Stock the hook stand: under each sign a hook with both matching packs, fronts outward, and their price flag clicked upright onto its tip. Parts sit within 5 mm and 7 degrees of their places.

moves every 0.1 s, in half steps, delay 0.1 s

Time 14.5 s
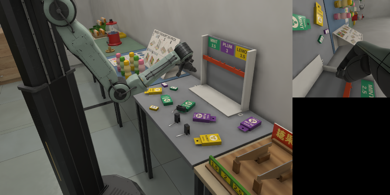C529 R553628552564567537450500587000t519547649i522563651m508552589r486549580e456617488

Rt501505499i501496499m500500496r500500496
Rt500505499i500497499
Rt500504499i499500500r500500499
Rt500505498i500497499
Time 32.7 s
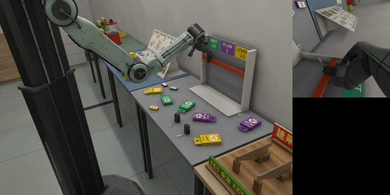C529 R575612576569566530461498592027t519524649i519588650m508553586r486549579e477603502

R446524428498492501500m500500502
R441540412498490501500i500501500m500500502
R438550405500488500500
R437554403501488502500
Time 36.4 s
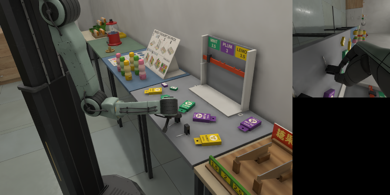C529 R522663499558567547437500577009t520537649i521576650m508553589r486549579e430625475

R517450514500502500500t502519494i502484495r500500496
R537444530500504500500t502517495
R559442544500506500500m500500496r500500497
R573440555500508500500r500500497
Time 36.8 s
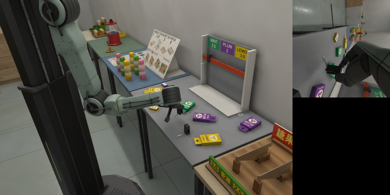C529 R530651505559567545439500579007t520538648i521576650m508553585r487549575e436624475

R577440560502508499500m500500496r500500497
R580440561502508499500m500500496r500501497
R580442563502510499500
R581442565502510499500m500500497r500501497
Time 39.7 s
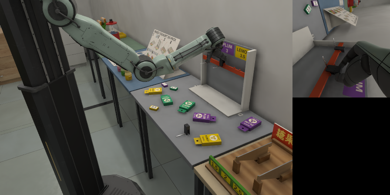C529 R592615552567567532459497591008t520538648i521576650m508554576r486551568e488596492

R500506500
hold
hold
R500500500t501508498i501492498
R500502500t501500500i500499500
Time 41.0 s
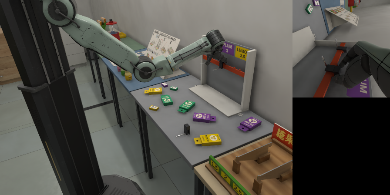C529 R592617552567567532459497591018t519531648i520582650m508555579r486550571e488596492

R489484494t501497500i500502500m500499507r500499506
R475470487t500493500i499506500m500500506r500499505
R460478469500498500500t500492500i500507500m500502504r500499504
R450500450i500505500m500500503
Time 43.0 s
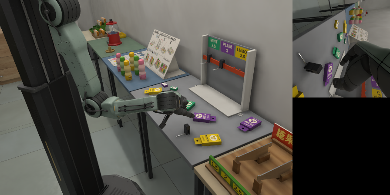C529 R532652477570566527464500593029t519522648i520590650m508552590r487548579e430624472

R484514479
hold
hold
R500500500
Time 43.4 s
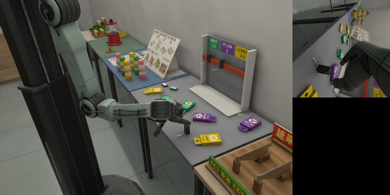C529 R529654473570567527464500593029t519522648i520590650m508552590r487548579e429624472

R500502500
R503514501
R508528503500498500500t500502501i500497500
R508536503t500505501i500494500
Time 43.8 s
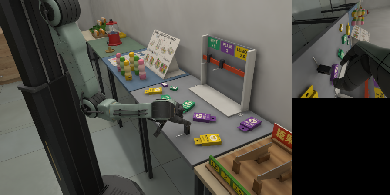C529 R529657473569567527464500593029t519522648i520590650m508552590r487548579e430624472

R508538503t500505500
R508530503t500506500i500494500
R503518503t500506500i501494500
R500508500t500505500i501494500
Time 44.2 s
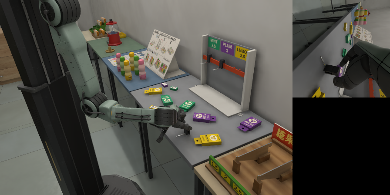C529 R531664474569567527463500593020t520529649i520583650m508552590r487548579e430624472

Rt500505500i501494500
R500500500t500505500i500494500
Rt500505500i500494500
Rt499505500i500494500
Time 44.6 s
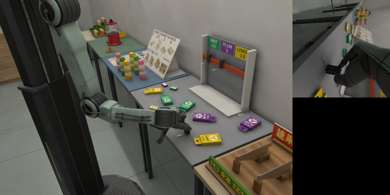C529 R531664474569567527463500593010t520535649i521576651m508552590r487548579e430624472

Rt500505498i501495498
R500496500t501512496i502489496m500500497r500500497
R500480500t502518494i503483494m500499496r500500496
R503460503t502518494i503483494
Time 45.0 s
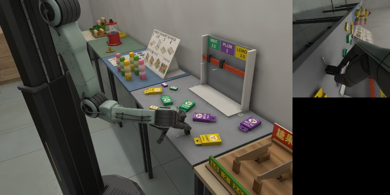C529 R531664474569567527463500593008t519536649i521574650m508552588r487548578e430624472

R522450514t502518495i503482494m500500496r500500497
R541446528500498500500t502517495m500500496r500500497
R560444541m500500496r500500497
R575440552502498499500m500500496r500501497
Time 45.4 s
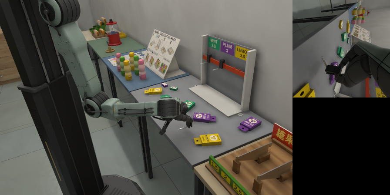C529 R537652478569567527463500593007t520537648i522574650m508552583r487548574e437623470

R582440558502498499500m500500496r500501497
R584442561
R584442561502498499500m500501497r500501497
R584442561
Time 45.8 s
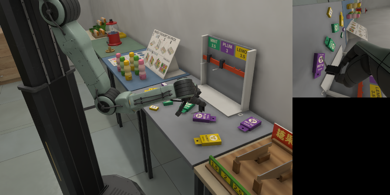C529 R556639491568567528462500592007t520537648i522574650m508552579r487549570e454618470

R584442561
R584442561m500502498r500502499
R584442561499500498500
R582442562
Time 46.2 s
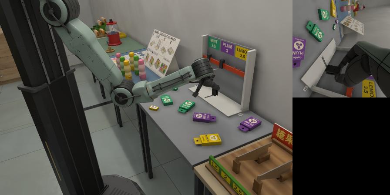C529 R572628503568567529461500592008t520537648i522574650m508553577r486551568e467612471

R582442562
R580442561
R573448555
R563454549
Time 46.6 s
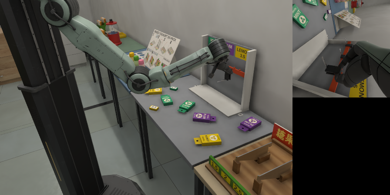C529 R592614519568567529461500592008t520537648i522574650m508555575r486552568e489596478

R547464538
R533474525499502498500
R518486512
hold
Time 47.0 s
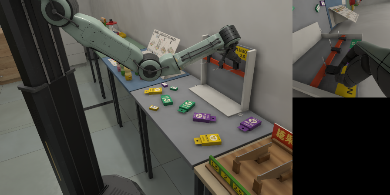C529 R602607526569567528461501592008t520537648i522574650m508555575r486552568e496588481

hold
hold
hold
hold
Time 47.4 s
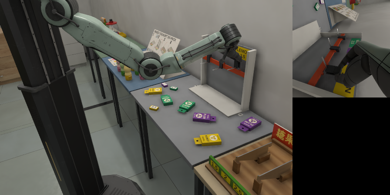C529 R602607526569567528462501592008t520537648i522574650m508555575r486552568e496589481

R501508497503498501500t503517495
R503516497507496501500
R503520497505496502500
R502520499
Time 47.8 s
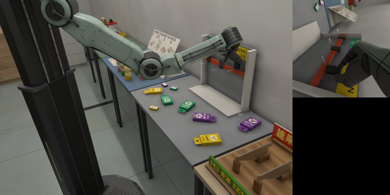C529 R603610526568567532460497591008t520537648i522574650m508555575r486552568e496588480

R501522502
R501532502
R502538504
R503528503
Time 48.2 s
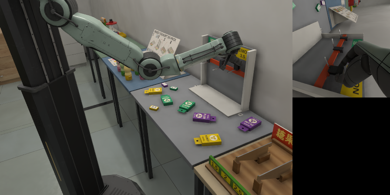C529 R603614526568566532460497591008t519537648i521574650m508555575r486552568e496588480

R501518502
R498502501
hold
hold
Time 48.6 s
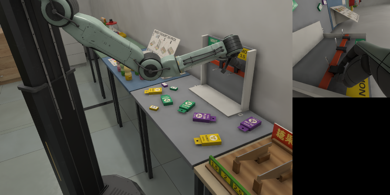C529 R603616526567567532459497591008t520537648i522574650m508555575r486552568e495589480

Rt503513497i502487496
R500502500t501504499i500495499
Rt500499500i500501500
hold
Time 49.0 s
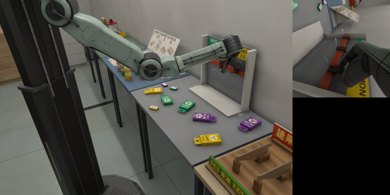C529 R603617526567567532459497591010t520536649i521575650m508555575r486552568e495589480

Ri500501500
Rt500499500
Rt500497500i500502500
Rt500494500i499506500m500498503r500498503
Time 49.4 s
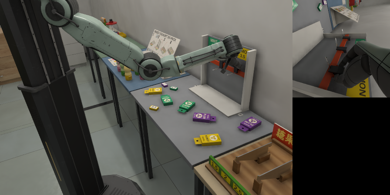C529 R603616526567567532459497591012t520534649i521576650m508555575r486552568e495589480

Rm500499507r500497507
Rt500498500r500497508
R499496498m499500507r500499507
R489484494t500501500m500500503r500500505
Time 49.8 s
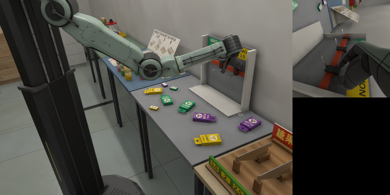C529 R603616526567567532459497591019t520529649i520582650m508553583r487549576e495589480

R476472491m500500503r500500503
R464468488504502500500m500500503
R458476488510506498500r500500501
R468504497513508499500m500500503
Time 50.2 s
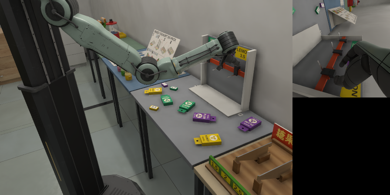C529 R596610524569565532462495592018t520530649i520582650m508553587r487549579e489595479

R486526504513508499500
R498524505508504499500m500500502
hold
hold
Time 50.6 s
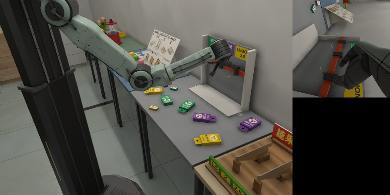C529 R594614525570563534465490593018t520530649i520582650m508553589r487549579e485600478

hold
hold
Rt499496501i500506501m499500505
Rt499483503i500520502m499503523
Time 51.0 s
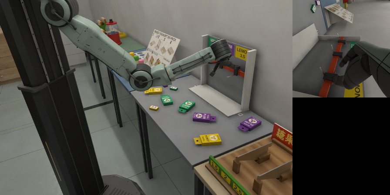C529 R594614525570563534465489593020t520529649i520584651m508552590r487549579e485600478

Rt500468501i506533501m498527549
Rt500465498i510534497m499564552
Rt501474496m501560533
Ri505510497m502539509
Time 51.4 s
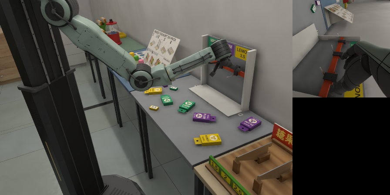C529 R594614525570563534465490593102t519493649i529622650m506606649r487549579e485600478

Rm502520501
hold
hold
Rm500501500
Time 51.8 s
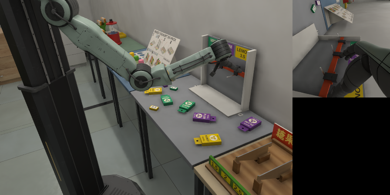C529 R594614525570563534465490593115t520488647i531625649m508625650r487549579e485600478

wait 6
R482518499510508498500t500508501i500493501m500497499
R463536496520516496500t500512501i500490501m500494499
R451548498526522495500t500513501i500488501m500491500
R445550500531524495500t499511500i500489500m500490500
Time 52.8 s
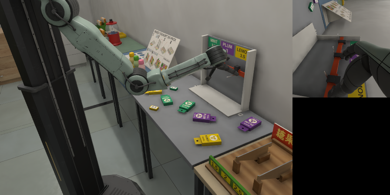C529 R589619524574558534472481594103t520497648i531616650m508621649r487549579e472609478

R443556505531526495500i500490500m500489500
R444558516533528496500t500507500i500496500m500489500
R441558526535528495500i500496500m500495500
R438558528533530496500i500497500m500495500
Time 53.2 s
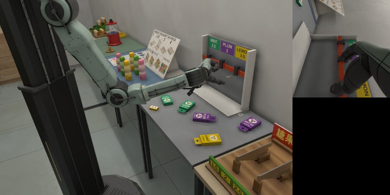C529 R577630527582548531491458590081t520507648i531606650m508607649r487549579e448621480

R438552532530532500500t500504500i500498500m500499500
R437548535529534502500t500501500
R438544534525534507500i500499500m500499500
R442538532517532510500m500498500
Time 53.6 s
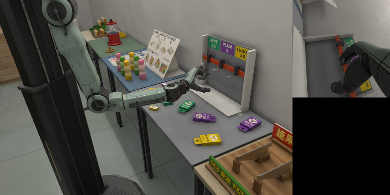C529 R566640532588543521510440580075t520510649i530604650m508605649r487549579e430625481

R445532533512532512500
R447526532508532514500
R448524532505530515500
R448520532505530517500
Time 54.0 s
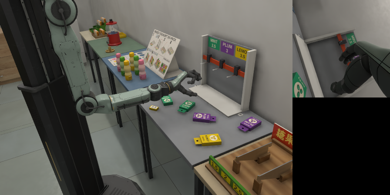C529 R553648539587550504534435568075t520510649i530603650m508604650r487549579e417625479

R449520529508528518500
R449520527509528525500
R446520526510528533500
R444518527512526541500
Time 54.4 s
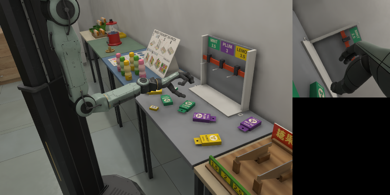C529 R540653546575565488561440551074t520510649i530603650m508604650r487549579e415625477

R446514526512524547500
R448512525512524552500
R449512523512522556500
R452508521511520554500
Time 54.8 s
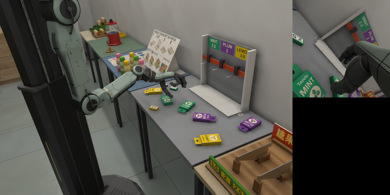C529 R526658551544589484587463532074t520510649i530603650m508604650r487549579e420625483

R458506519511518550500
R465504515510514542500
R475504509507510532500
R485502505503508523500
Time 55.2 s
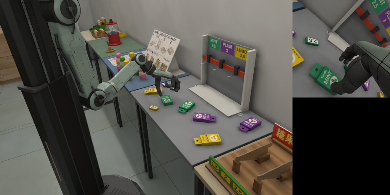C529 R515660556509599488598493520074t520510649i530603650m508604650r487549579e426625489

hold
hold
hold
hold
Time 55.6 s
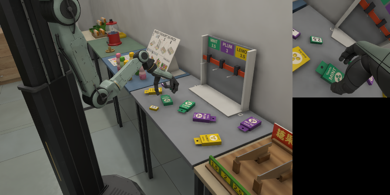C529 R513661556502599489599500517074t520510649i530603650m508604650r487549579e428624491

hold
hold
R502500499
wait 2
R500516500
R500534500t500502500i500498500m500498500
R500542500t500505500i500495500m500495500
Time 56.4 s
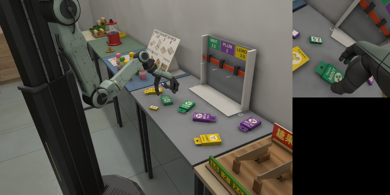C529 R514663556502599489599500517074t520510649i530603650m508603650r487549579e427624490

R500542500503500501500
R500532500t500505500i500495500m500495500
R500520500t499504500i500495500m500495500
R500510500t499504500i500495500m500495500
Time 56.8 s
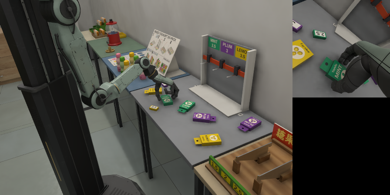C529 R514671556501599490599501517065t520514649i530598650m508598650r487549579e426624489

Rt500504500i500495500m500495500
Rt500504500i500495500m500495500
Rt500504500i500495500m500495500
Rt500499500i501500500m500495500
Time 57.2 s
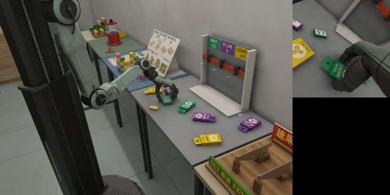C529 R514672556501599490599500517054t519519649i530592650m508592650r487549579e426625489

Rt500503500i500499500m500499500
Rt501508499i500498499m500499499r500500497
Rt501512499i499495499m500498499
R500488500r500500496
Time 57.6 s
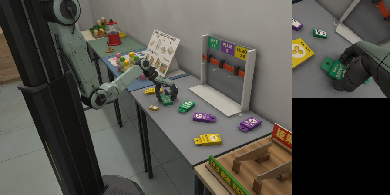C529 R514672556501599490599500517052t520519649i531591650m508591650r487549578e426625489

R500468500t500510499i499494500m500495499r500500497
R508456503507506495500r500500497
R521456508520518485500r500500497
R533464510530528478500i500494499m500495499r500501497
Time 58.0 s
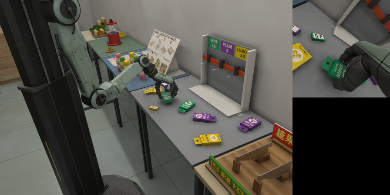C529 R515665557505600494599496513051t519520649i530591650m508591650r487549574e426625489

R541470513539532474500
R543474514542534472500r500501497
R545478513544536472500
R543480514542534472500t501510499r500501497
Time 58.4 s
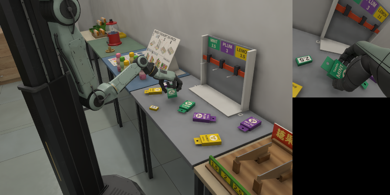C529 R525658561526595520596477484051t519520649i531590650m508590650r487550570e424625487

R541482513541530473500
R540482511540528476500
R539484509540528476500
R537484510538526477500
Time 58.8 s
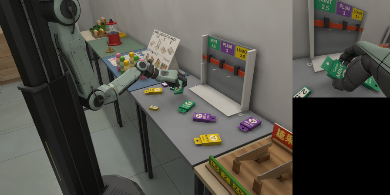C529 R536653564550578538583469454051t519520649i531590650m508590650r487551568e425625488

R538484512539526479500
R540484511539524479500
R540484511539524479500
R539484509539524479500
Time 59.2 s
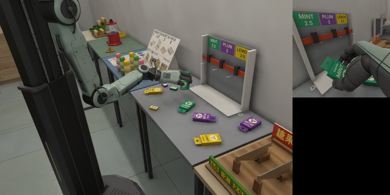C529 R545649567569555546567473431051t519520649i531590650m508590650r487551568e430624494

R539484509539522479500
R542484510539522479500
R544484511540524478500
R542484512539522479500
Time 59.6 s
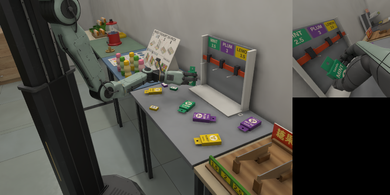C529 R555644569585528545550486415051t519520649i531590650m508590650r487551568e438620505

R533486510532516484500
R522490506521510488500
R512494501
R503498501502502499500
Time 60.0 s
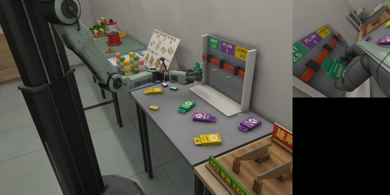C529 R562641571591509540540498408051t519520649i531590650m508590650r487551568e445615513

R499500498
hold
R503500501501500502500
R509500505503500501500
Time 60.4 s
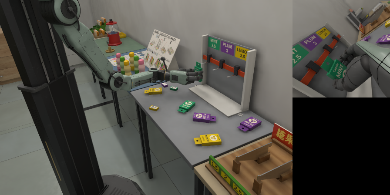C529 R562641570592509539539499408051t519520649i531590650m508590650r487551568e445615513

R515500509
R517500510
R521500508501500502500
R525500511
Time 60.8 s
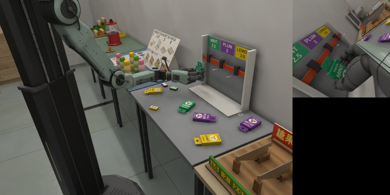C529 R566641572592509539539500408051t519520649i531590650m508590650r487551568e449613516

R528500514
R532500514
R532500514
R524502509
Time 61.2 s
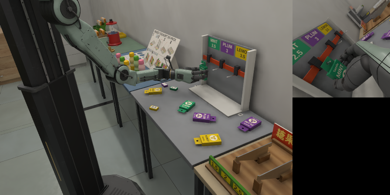C529 R572641575592509539539500408051t519520649i531590650m508590650r487551568e456607522

R513504505
R503502503500500500500
R500500500
hold
